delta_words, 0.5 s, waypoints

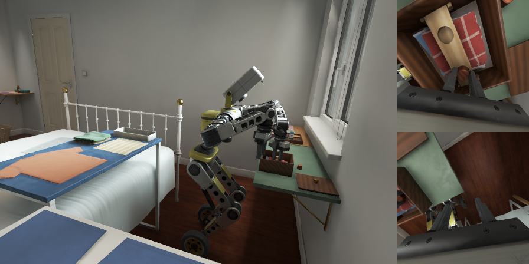R 329 369 1021, -1 100 0, -55 0 -84, 56. L 480 459 1188, 0 100 0, 55 0 -84, 27. Base. Camera 1287, 1 26 97, 100 -6 0

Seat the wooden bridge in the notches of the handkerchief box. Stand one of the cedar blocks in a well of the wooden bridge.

R right 0 L right 0 open 13 B500500500
